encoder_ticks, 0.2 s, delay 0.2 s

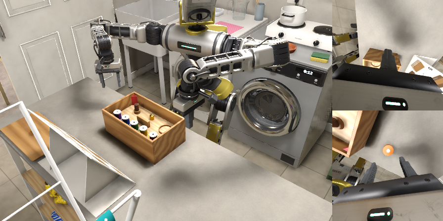R joints 92 77 -81 128 97 -98 18, 328 -295 146, 0 0 -100, 56 -83 0, 64. L joints 121 39 -114 92 113 -86 -55, 473 197 202, 0 0 -100, 98 -20 0, 0. Torso joints 392. Base. Camera 1171 576 852, -67 -45 -59, -53 85 -5
3090,2923,1128,3507,3153,932,2252,64,3425,2492,747,3095,3338,1074,1427,0,392,0,0,2048

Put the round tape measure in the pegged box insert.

2992,2937,1075,3517,3042,1037,2247,64,3425,2491,747,3095,3338,1074,1427,0,392,0,0,2048
